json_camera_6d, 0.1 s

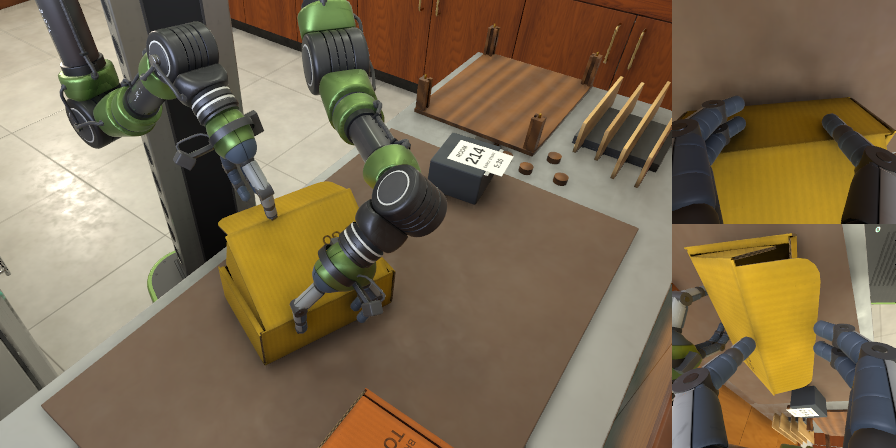R -117 -38 821, 26 74 62, -50 -45 74, 59, tips 0 -38 145, 12 38 147, -12 38 147. L -6 141 810, -16 70 69, -90 18 -39, 79, tips 0 49 146, 12 -47 147, -12 -47 147. Base. Camera 733, 0 -73 -68
{"right": {"position": [-0.117, -0.038, 0.821], "rotation": [-0.825, 0.504, -0.256, -0.503, -0.448, 0.739], "gripper": 0.059, "thumb": [0.000, -0.038, 0.145], "index": [0.012, 0.038, 0.147], "middle": [-0.012, 0.038, 0.147]}, "left": {"position": [-0.006, 0.141, 0.810], "rotation": [0.399, 0.689, -0.605, -0.902, 0.178, -0.393], "gripper": 0.079, "thumb": [0.000, 0.049, 0.146], "index": [0.012, -0.047, 0.147], "middle": [-0.012, -0.047, 0.147]}, "base": [0.000, 0.000, 0.000]}

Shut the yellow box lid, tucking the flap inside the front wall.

{"right": {"position": [-0.106, -0.024, 0.806], "rotation": [-0.820, 0.542, -0.185, -0.520, -0.570, 0.637], "gripper": 0.059, "thumb": [0.000, -0.038, 0.145], "index": [0.012, 0.037, 0.147], "middle": [-0.012, 0.038, 0.147]}, "left": {"position": [-0.006, 0.141, 0.810], "rotation": [0.398, 0.690, -0.605, -0.903, 0.178, -0.391], "gripper": 0.079, "thumb": [0.000, 0.049, 0.145], "index": [0.012, -0.048, 0.147], "middle": [-0.012, -0.048, 0.146]}, "base": [0.000, 0.000, 0.000]}
